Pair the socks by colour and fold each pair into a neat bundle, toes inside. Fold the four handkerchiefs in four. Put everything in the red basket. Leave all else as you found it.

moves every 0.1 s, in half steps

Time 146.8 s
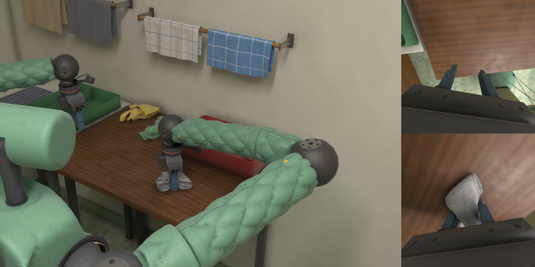C529 R476729563500600500523500403040e566650477 L390694602507600505560500420051e267654562

hold
R499498498500500500497
hold
R500500497500500500497
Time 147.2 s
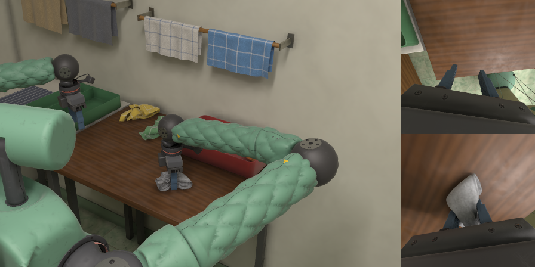C529 R475729563500600500523500403035e566650477 L390694602507600505560500420051e267654562

hold
R500498497500500500497
hold
R500500497500500500497
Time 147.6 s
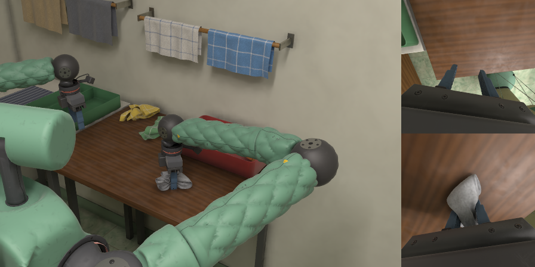C529 R475729563500600500523500403029e566650477 L390694602507600505560500420051e267654562

hold
R500498497500500500497
hold
R500498497500500500497
